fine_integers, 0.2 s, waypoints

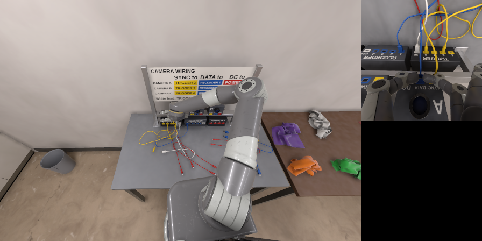R 687 75 169, 49 -6 -87, 15 99 2, 7, tips 0 -18 159, 30 123 159, 0 12 160, -30 126 155. Base. Camera 12 146 989, 61 -9 -79, -14 -99 0
68697,7475,16911,2027,26139,-260,724,0,-1849,15948,3034,12276,15883,0,1205,16029,-3034,12641,15540,0,0,0

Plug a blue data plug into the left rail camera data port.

69244,7411,16805,1979,26112,-258,0,0,-397,15043,3034,12299,15869,0,-948,14624,-3034,12641,15550,0,0,0
